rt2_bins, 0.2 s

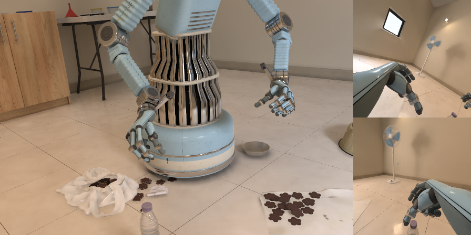R 370 -507 336, 61 8 -78, 29 -95 13, 53, tips 16 51 128, 25 120 127, 6 121 127, -9 63 71, -21 61 61. L 501 -98 399, -34 -83 -45, -88 44 -16, 82, tips 16 -39 127, 25 -136 127, 7 -138 127, -11 -139 122, -28 -142 106. Camera 1053 -1039 739, -69 64 -32, 70 71 -7

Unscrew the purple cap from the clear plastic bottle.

0 134 113 119 108 169 147 149 128 130 128 128 128 128 128 128 128 128 128 128 128 128 128 128 138 114 146 137 104 63 128 128 128 128 127 128 128 127 128 128 128 128 128 128 128
